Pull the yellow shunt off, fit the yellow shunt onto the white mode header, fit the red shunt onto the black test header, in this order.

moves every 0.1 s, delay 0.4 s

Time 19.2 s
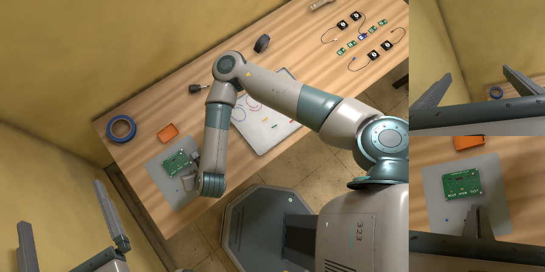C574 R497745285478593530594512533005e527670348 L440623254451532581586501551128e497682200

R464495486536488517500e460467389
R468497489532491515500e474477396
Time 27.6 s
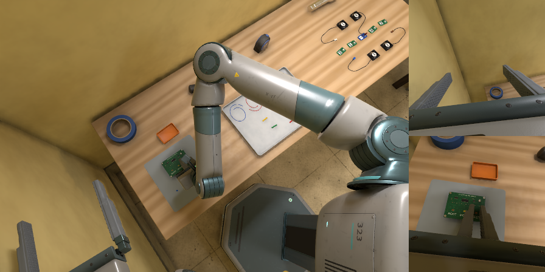C574 R489743299467583545581500559015e516647343 L440623254451532581586501551128e497682200

R513468483505500503500
R508481490
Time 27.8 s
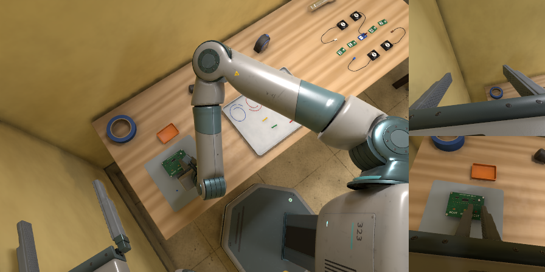C574 R490739298467583545581500559035e515645342 L440623254451532581586501551128e497682200

hold
R502496498501500501500
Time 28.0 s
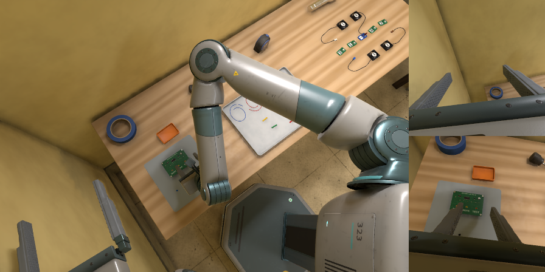C574 R493732294466582546581500559070e512642339 L440623254451532581586501551128e497682200

hold
hold
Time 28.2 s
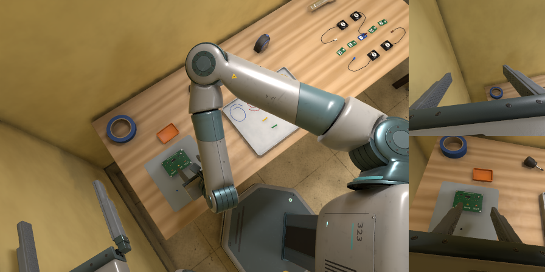C574 R495726291465580548581500559070e510640336 L440623254451532581586501551128e497682200

hold
R501499499
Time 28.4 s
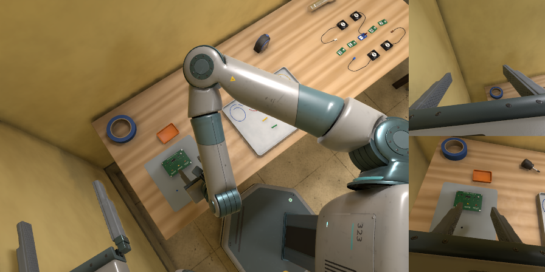C574 R496725290464579549581500559070e509639334 L440623254451532581586501551128e497682200

hold
hold
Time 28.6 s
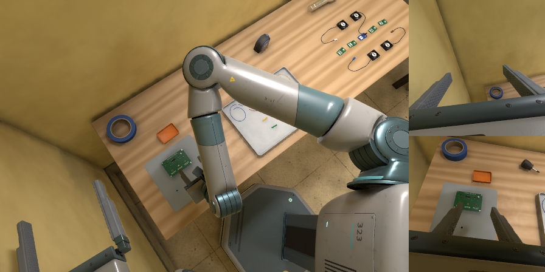C574 R496724290464579549581500559070e509639334 L440623254451532581586501551128e497682200

hold
hold
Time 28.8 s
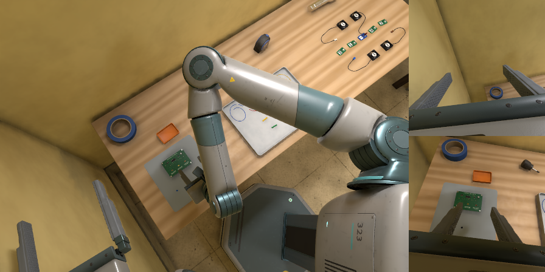C574 R496724290464579550581500559070e509640333 L440623254451532581586501551128e497682200

hold
hold
